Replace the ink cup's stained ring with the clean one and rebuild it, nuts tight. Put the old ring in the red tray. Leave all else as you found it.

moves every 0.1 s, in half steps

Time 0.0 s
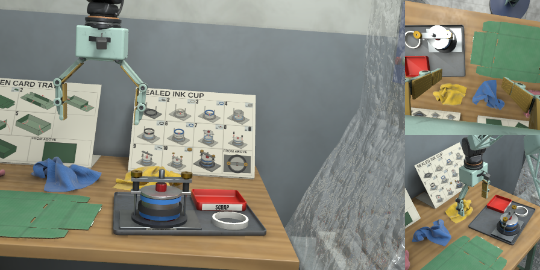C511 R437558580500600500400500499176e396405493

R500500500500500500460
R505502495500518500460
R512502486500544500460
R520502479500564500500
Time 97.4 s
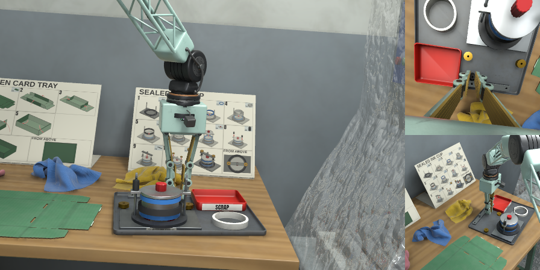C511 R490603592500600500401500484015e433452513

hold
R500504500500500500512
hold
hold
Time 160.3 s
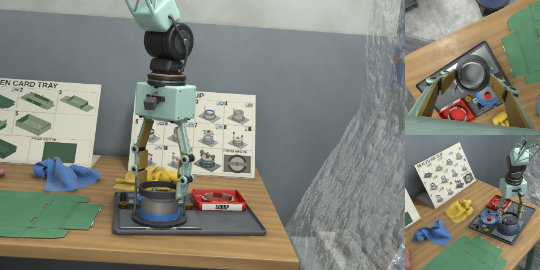C511 R481587550500600501414500552105e428417488

R502514500
R502520500
R500522500
R500530500
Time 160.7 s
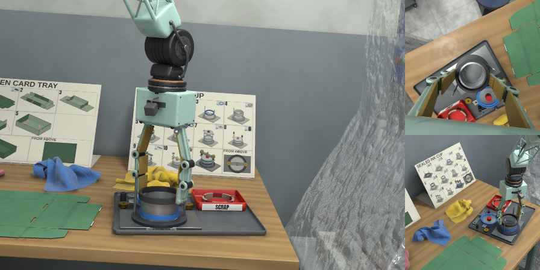C511 R481591550500600500414500552105e429420489

R500538500
R500532500
R498518500
R498506500
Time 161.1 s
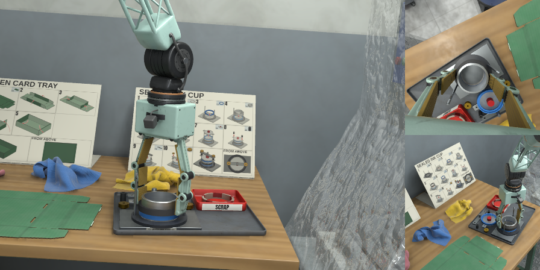C511 R481598550500600500414500552105e431424492

hold
hold
R500500500
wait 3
R500500500500500500512
hold
hold
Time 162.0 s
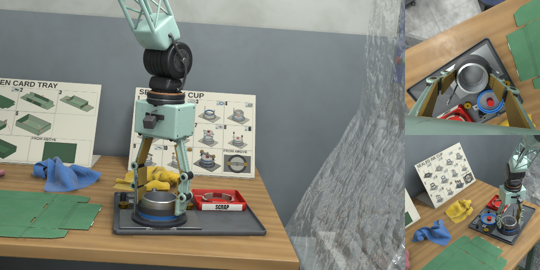C511 R481598550500600501414500552105e431423491

hold
hold
R500490500
R500474498500500500494
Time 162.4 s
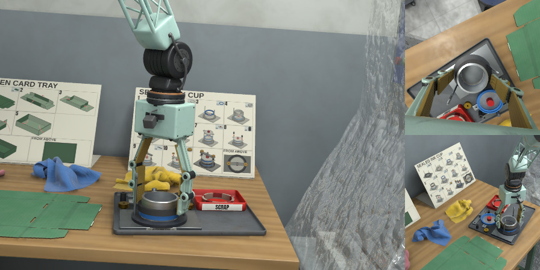C511 R481597551500600500414500552117e431423491

R500446498
R500420500
R499402506
R498400514
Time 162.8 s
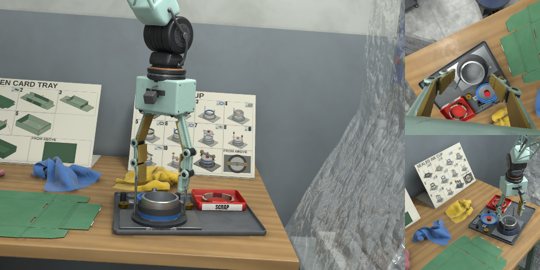C511 R481581551501600501414500552111e426414485

R493422543
R488452575
R487496597
R484528599
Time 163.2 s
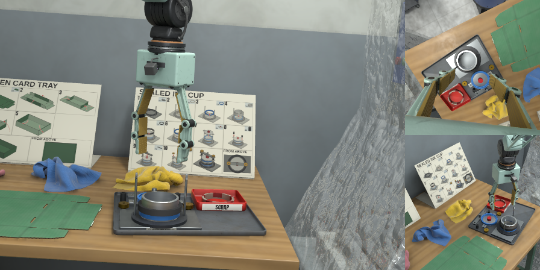C511 R478570564500600500415500552111e421414489

R486560589
R489580571
R492592547
R496594526
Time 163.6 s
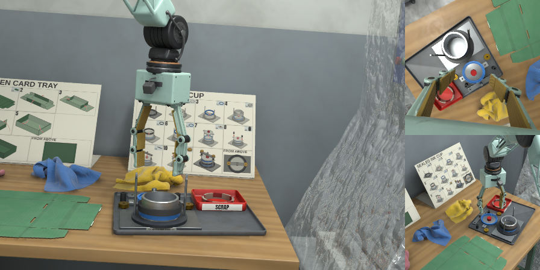C511 R476585580500600498415500552111e423429503

R498576510
R499552504
R500526500
hold
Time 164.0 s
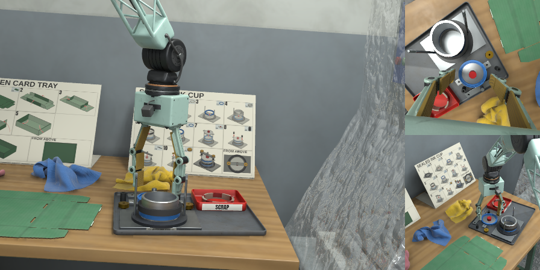C511 R476597581500600500414500552111e426436507

R498502500
hold
hold
hold
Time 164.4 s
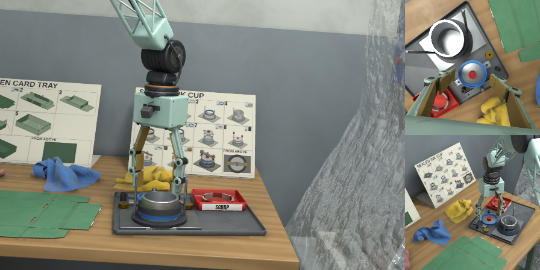C511 R476597581500600500414500552111e425435507

R500514500
R500526500
R500530500
R500522500
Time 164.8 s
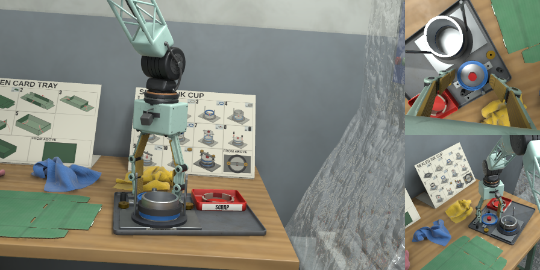C511 R476602581500600500414500552111e426438508

R500510500500500500500
hold
hold
R500500500500500500479
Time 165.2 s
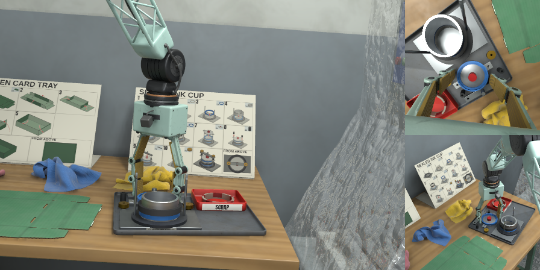C511 R476603581500600500414500552111e427439508

hold
hold
hold
hold
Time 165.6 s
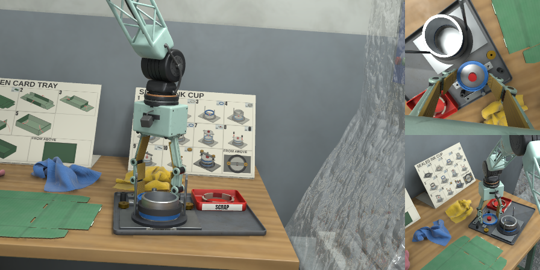C511 R476603581500600500414500552098e427439509

hold
R500502500
R500502500500500500490
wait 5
R500488500
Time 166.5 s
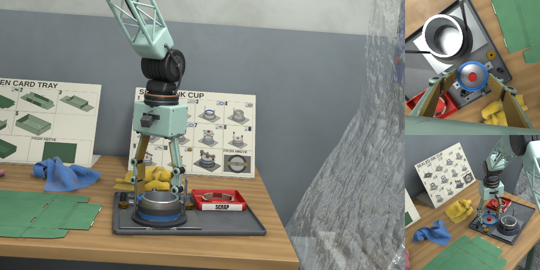C511 R476603581500600500414500552097e427439509

R500470500
R500442500
R500424498
R502410488
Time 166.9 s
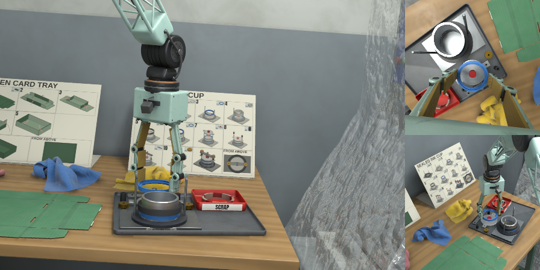C511 R476592581500600501414500552097e424432505

R504408474
R507416455
R510430435
R513448417
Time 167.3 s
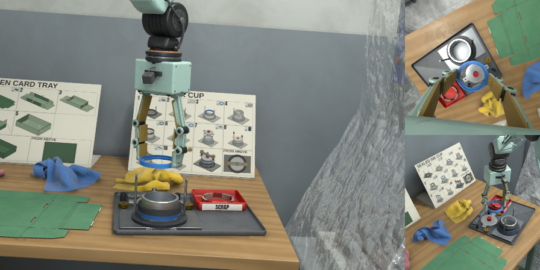C511 R477573572501600501414500552097e421418494

R514468409
R516506411496500501500
R514540423
R508568451
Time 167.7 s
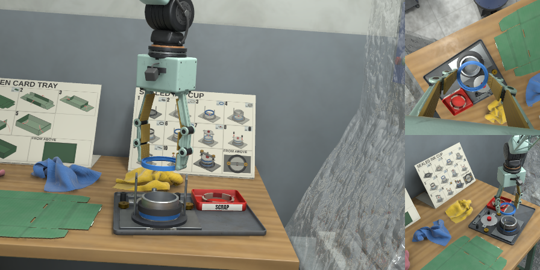C511 R480573553500600501414499552097e423411484

R501574478
R501562494
R502540498
R500516500
